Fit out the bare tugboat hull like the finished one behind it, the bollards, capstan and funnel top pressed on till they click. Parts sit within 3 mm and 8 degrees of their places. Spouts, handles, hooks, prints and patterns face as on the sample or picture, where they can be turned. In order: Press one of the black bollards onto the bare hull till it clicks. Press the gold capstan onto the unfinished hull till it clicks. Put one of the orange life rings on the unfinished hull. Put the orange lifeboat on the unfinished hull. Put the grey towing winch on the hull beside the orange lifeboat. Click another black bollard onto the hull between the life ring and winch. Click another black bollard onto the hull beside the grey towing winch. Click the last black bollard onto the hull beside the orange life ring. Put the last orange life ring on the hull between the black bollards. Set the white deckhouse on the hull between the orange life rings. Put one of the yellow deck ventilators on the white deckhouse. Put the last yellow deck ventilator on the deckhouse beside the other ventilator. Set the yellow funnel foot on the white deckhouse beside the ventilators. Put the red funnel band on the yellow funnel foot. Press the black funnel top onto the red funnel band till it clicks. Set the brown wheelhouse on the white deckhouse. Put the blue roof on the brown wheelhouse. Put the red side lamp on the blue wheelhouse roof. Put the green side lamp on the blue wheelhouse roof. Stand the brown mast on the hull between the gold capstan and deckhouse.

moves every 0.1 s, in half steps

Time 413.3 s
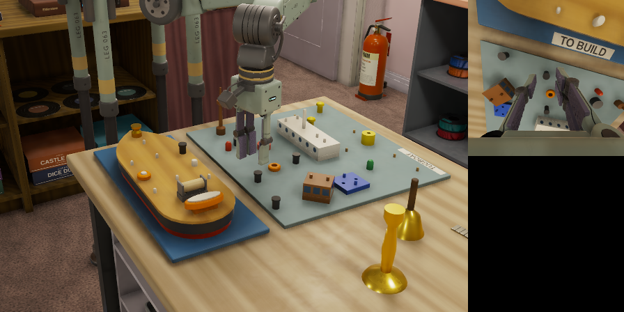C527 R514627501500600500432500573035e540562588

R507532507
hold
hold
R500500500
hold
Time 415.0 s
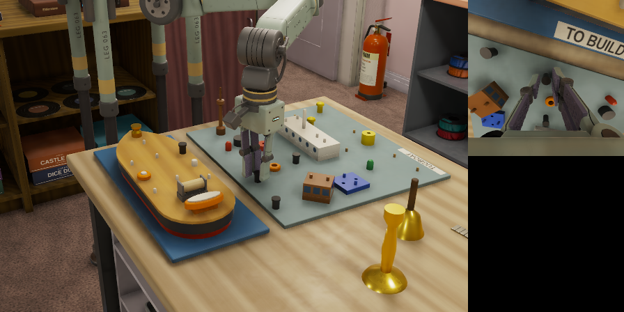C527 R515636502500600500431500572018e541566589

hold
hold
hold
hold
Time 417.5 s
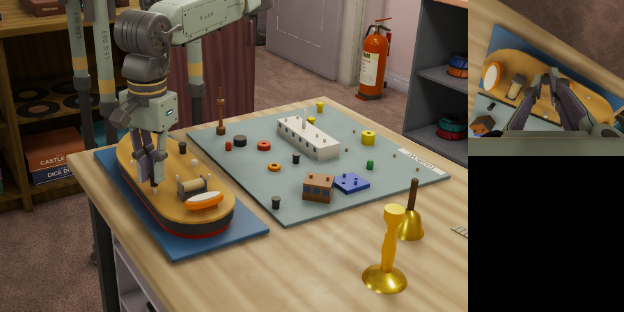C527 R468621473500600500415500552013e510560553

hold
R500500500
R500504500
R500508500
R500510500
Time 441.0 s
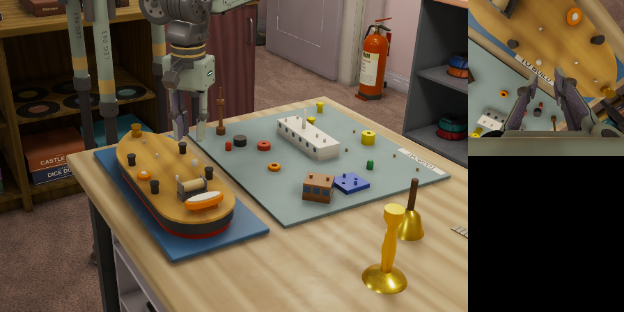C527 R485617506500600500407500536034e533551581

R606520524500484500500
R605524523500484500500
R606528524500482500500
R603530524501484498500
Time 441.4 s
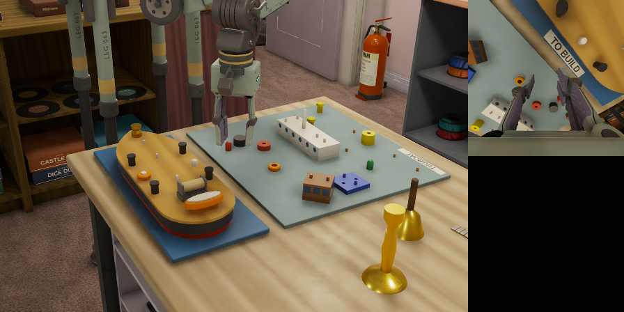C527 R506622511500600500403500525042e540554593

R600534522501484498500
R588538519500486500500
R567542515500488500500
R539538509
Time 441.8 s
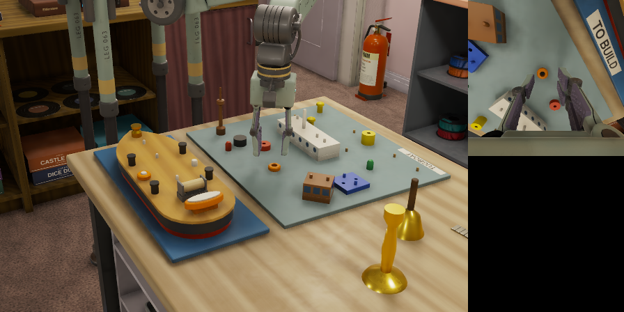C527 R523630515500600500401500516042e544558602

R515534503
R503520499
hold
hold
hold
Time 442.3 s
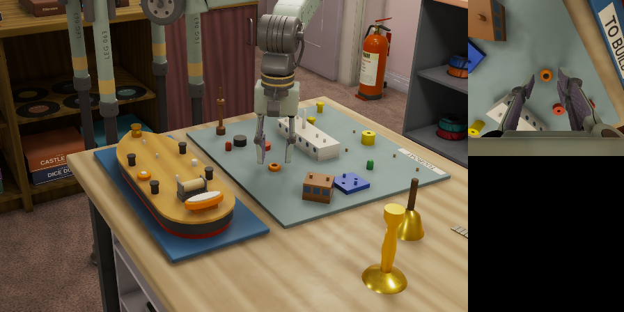C527 R524633515500600500401500516042e545560602

R500512500
R502524501
R499526502
R499520502
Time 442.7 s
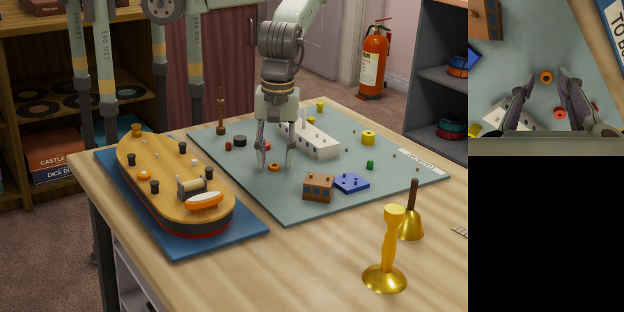C527 R524637515500600500401500516042e545562602

R500512500
hold
hold
R500498500500500500472
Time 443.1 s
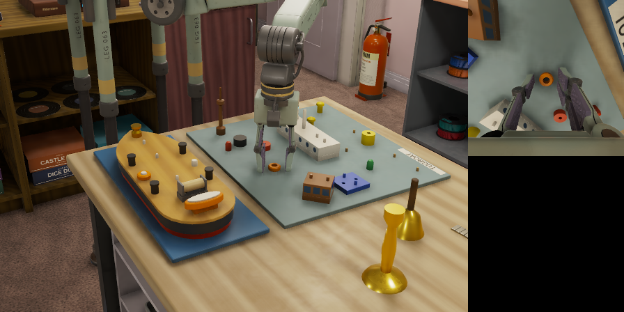C527 R524638515500600500401500516042e545563602

hold
R500500500
hold
hold
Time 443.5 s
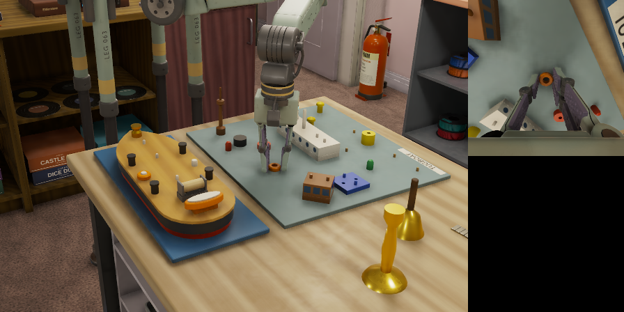C527 R524638515500600500401500516025e545563602

hold
hold
hold
R500498500
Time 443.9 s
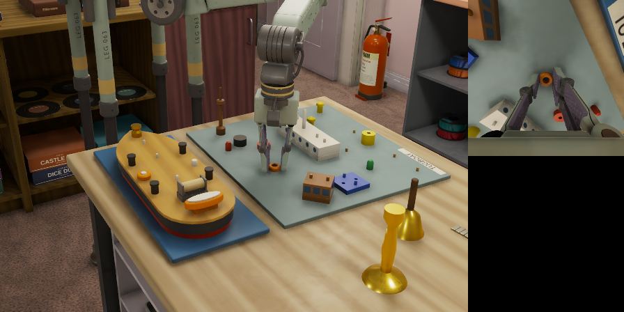C527 R524638515500600500401500516024e545563602

R498482499
R492462497500498500500
R472448489500492500500
R448442481500486500500
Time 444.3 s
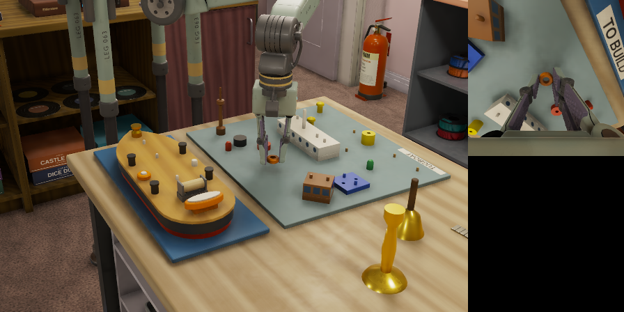C527 R522632514500600500401500513024e544559601

R429446470500480500500
R419452466500476500500
R411460464502474501500
R407464463500474500500
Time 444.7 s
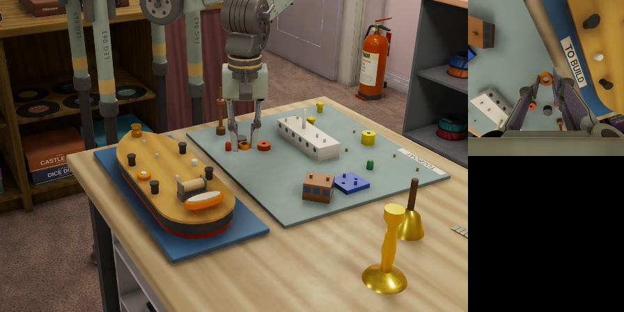C527 R506622508500600500400500497024e539553591

R407474463500474500500
R411484464500476500500
R427502469499480502500
R445514478499484502500
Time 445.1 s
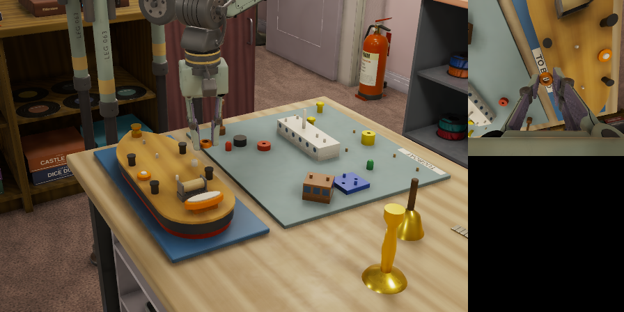C527 R489618501500600501402501482024e531549579

R472524489
R487528494
R498520499
hold
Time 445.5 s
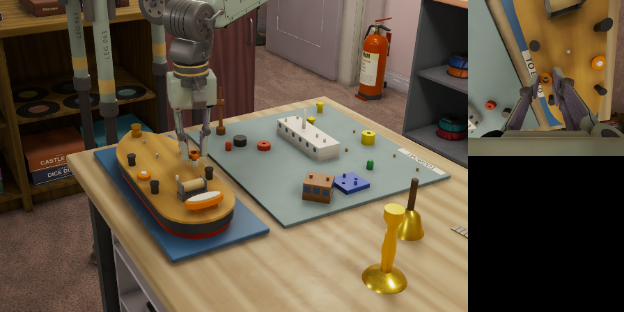C527 R484623499500600500403500477024e530551576

hold
hold
R502502501
R502506501
R502508501
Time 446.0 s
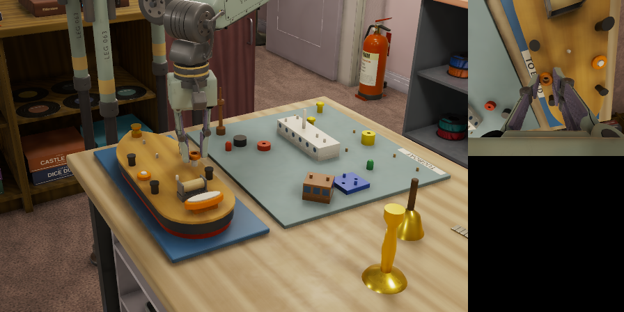C527 R484623499500600500403500477024e530552576

R500510500
R500510500
R500510500
R500510500
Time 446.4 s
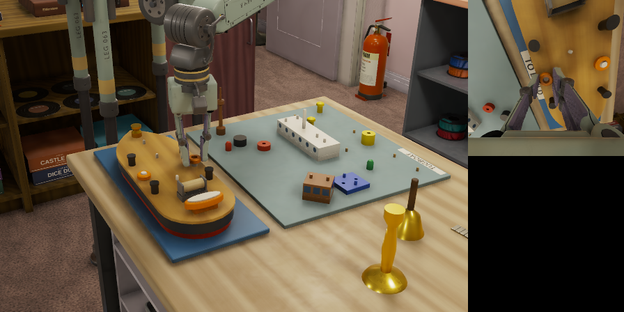C527 R484626499500600500403500477024e530552576

R500508500
R500508500
R500510500
hold
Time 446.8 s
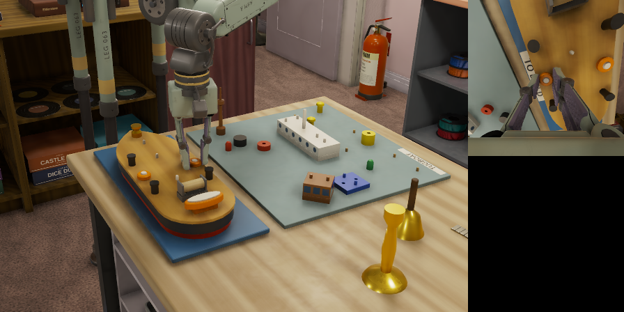C527 R484627499500600500403500477024e530553576

R500504500
hold
hold
R500500500
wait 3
R500500500500500500513
hold
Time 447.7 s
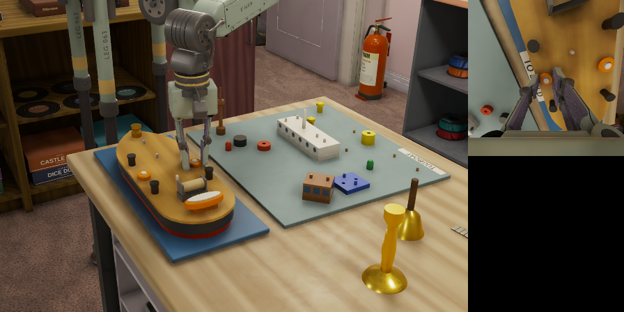C527 R484627499500600500403500477025e530553576

hold
hold
hold
hold
R502492501
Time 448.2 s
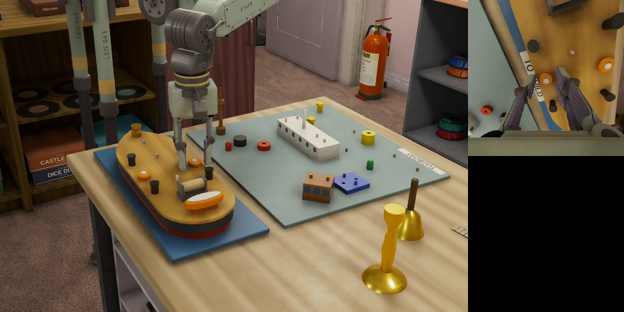C527 R484627499500600500403500477037e530553576

R506474506500498500500
R520456518500496500500
R544446536500494500500e529494550
R567446551500492500536e542506568
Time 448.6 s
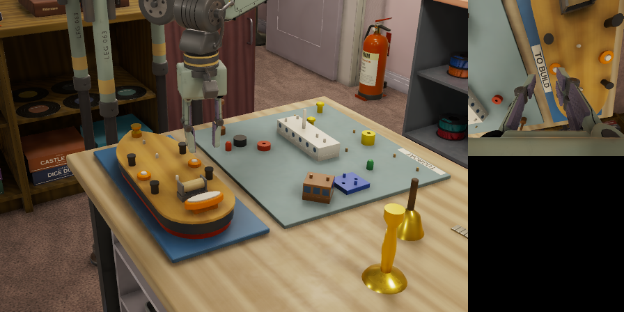C527 R490618504500600500403500474037e533551581

R579458561500492500500
R584468565500490500500
R587476568503490499500
R587482568503490499500
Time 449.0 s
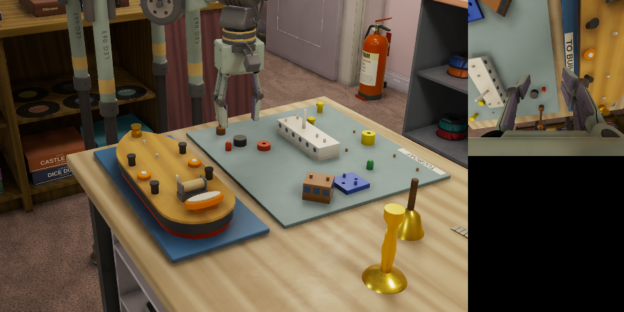C527 R507612518500600500405500467062e541550599

R587486568500490500500
R588490569500490500500
R588494569503490499500
R588500567503490499500
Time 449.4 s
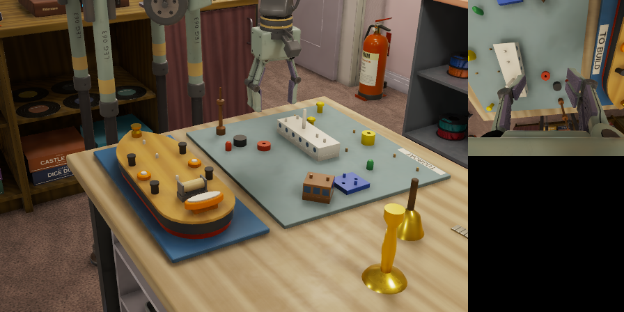C527 R526610532500600500408500461073e545549618

R590506568500490500500
R584512565500490500500
R571520556501492498500
R550528540501494498500
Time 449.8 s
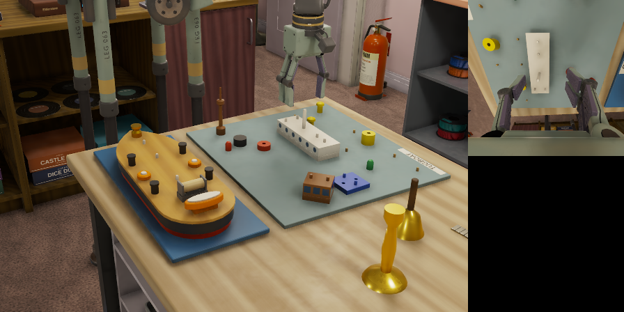C527 R542613544500600500411500455073e546552633

R528532523
R512528508
hold
hold
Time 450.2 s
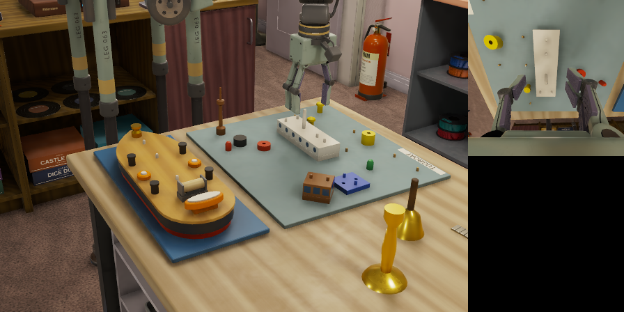C527 R544617546500600500411500454073e546554636

hold
hold
R500516500
R500532500
R500548500
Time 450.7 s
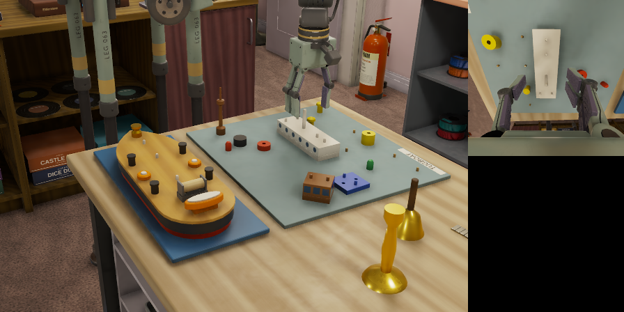C527 R544620546500600500411500454073e546556636

R500554500
R500556500
R500552500
R500538500
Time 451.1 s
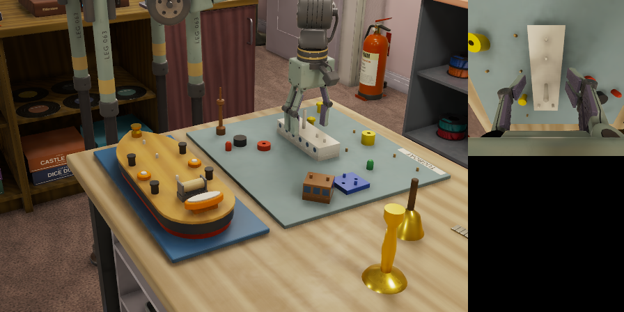C527 R544631546500600500411500454073e548561635

R500526500
R500512500
hold
hold
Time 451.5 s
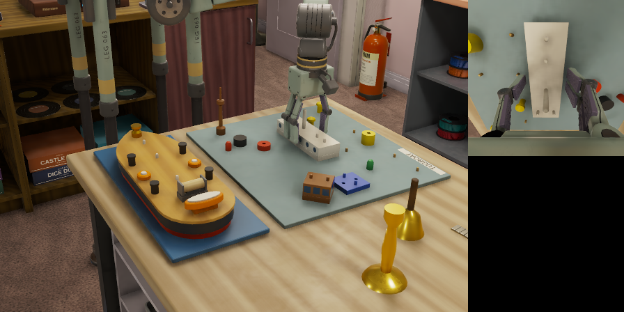C527 R544635546500600500411500454073e548562635

R500500500500500500472
hold
hold
hold
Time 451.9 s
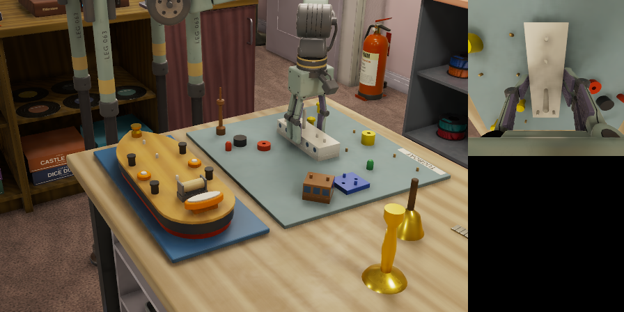C527 R544635546500600500411500454056e548562635

hold
hold
hold
hold
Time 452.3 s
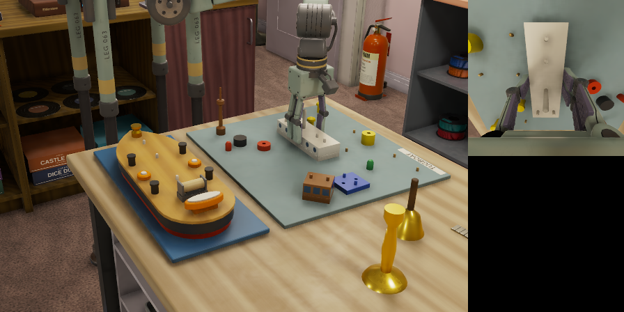C527 R544635546500600500411500454055e548562635

R500488500500502500500
R497466498500504500500
R490452493500514500500
R480450487500524500500
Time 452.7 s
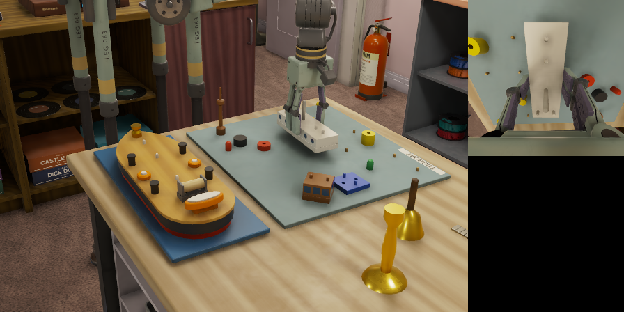C527 R543628545500600500408500460055e548560635

R472460481500534500500
R469468478500538500500
R468474477500540500500
R468478477502540501500
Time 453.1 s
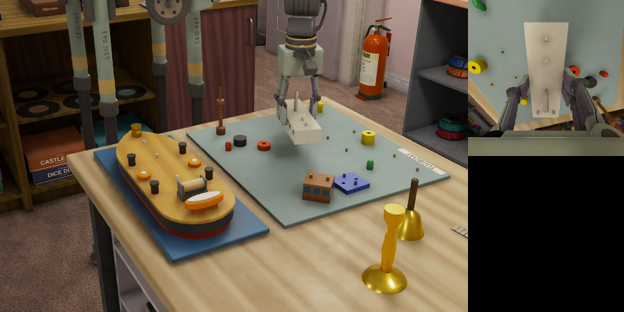C527 R537623541500600500402500482055e547557631

R466480478502540501500
R466482478500538500500
R466482478500540500500e503510473
R468484479500540500500e501506472
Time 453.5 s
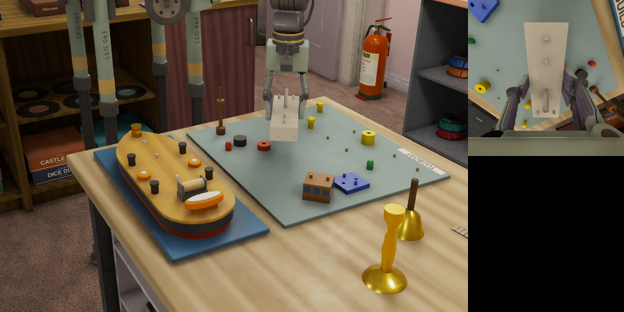C527 R529618536500600500401500515055e548557625

R469486478499538502500
R469488478500538500500
R466488478500538500500
R466488478500540500500
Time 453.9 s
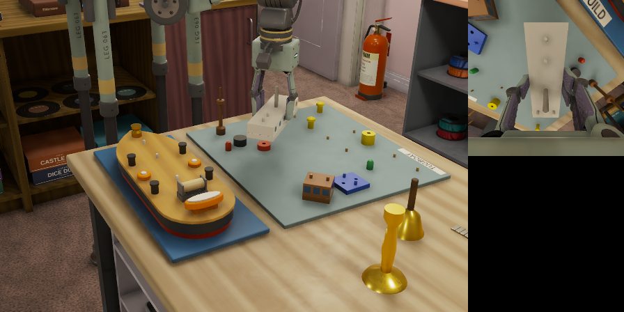C527 R523616531500600500409500541055e547558619

R466488478499540502500
R468488477499540502500
R468490477500540500500
R468490479500538500500
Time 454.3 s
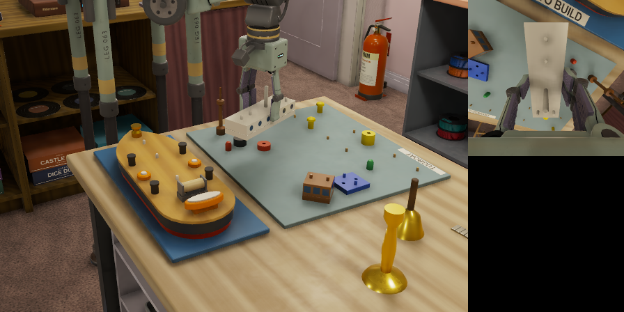C527 R516614527500600500424500565055e547558613

R466490478500540500500
R466490478500540500500
R466492478500540500500
R468492479500540500500
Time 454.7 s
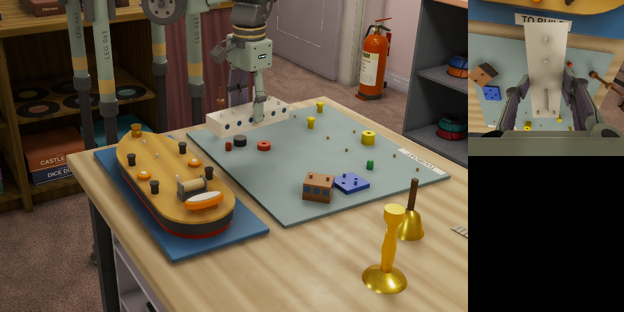C527 R509612522500600500446500584055e545558606

R469492478500540500500
R468494477500540500500
R466494478500538500500
R466494478497540501500
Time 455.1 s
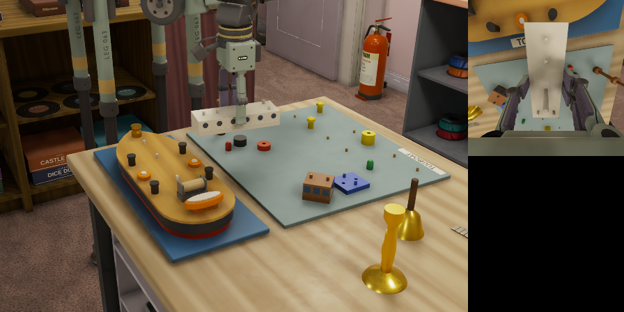C527 R503611518500600501472500596055e544559599

R466494478497540501500
R469496478500538500500
R468496477500538500500
R468496477500540500500
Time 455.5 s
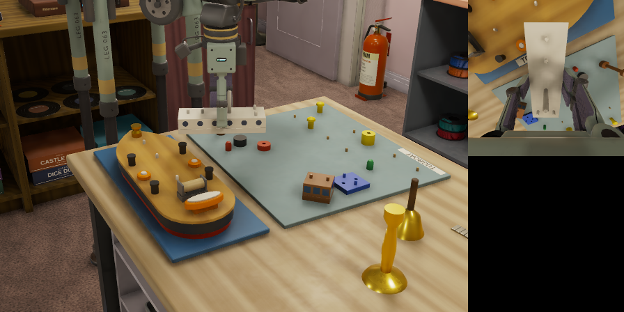C527 R497611514500600500496500600055e541560592

R468496479500540500500
R466496478500540500500
R466498478500540500500
R466498478500540500500
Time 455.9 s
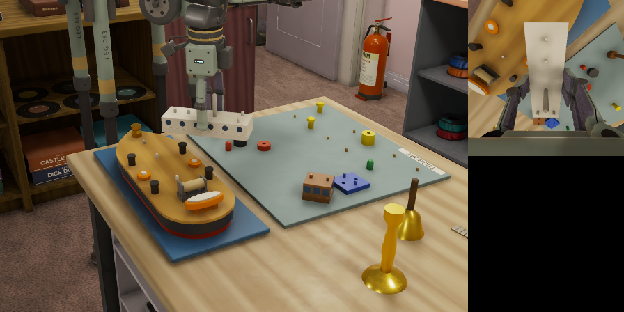C527 R489610509500600500528500596055e538561585

R468500479500538500500
R466500478500538500500
R466502478500540500500
R468502477498540499500
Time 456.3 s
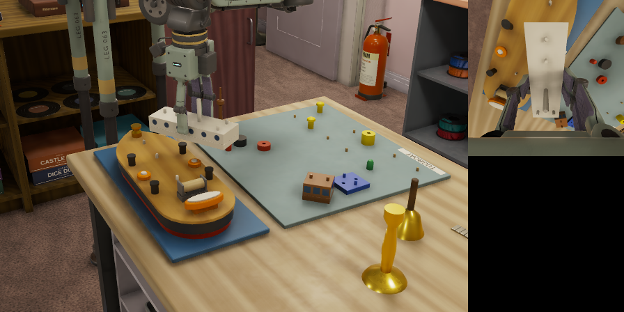C527 R482610504500600501554499584055e535562578

R469504478497540501500
R468506479499540502500
R466508478500540500500
R466510478500538500500
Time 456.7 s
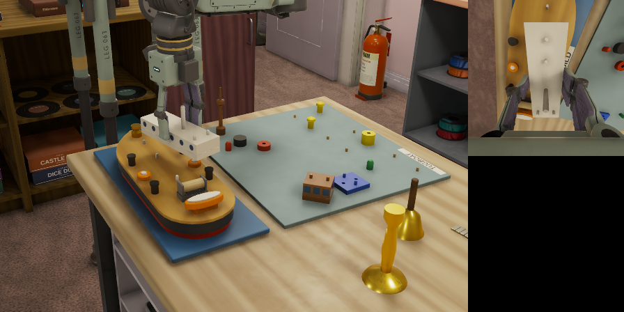C527 R476612500500600500575500566055e531564572

R468516479500538500500
R476522482500532500500
R480528487500524500500
R488534492500512500500
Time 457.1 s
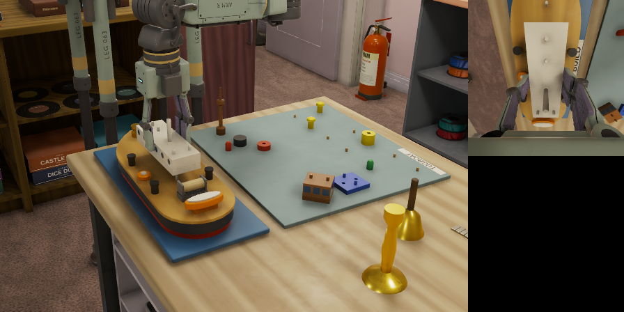C527 R471617497500600500587500549055e527567567

R495528497498506499500
R500514500
hold
hold
hold
